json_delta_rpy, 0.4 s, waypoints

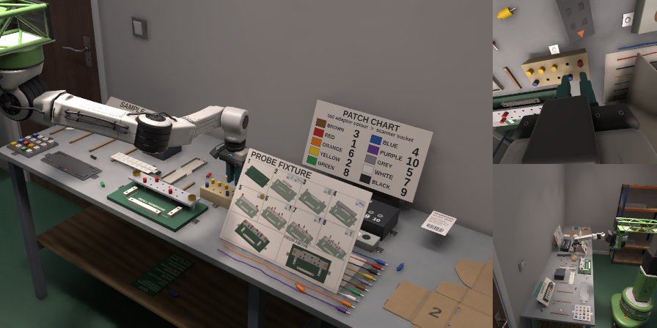R 831 -358 102, 0 1 -100, 0 -100 -1, 21. Base. Camera -480 -1333 1079, 71 50 -49, 59 -81 3

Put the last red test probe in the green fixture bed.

{"arm": {"position": {"x": 13.1, "y": -16.4, "z": -22.3}, "rotation": {"roll": -0.5, "pitch": -0.2, "yaw": -0.1}}}
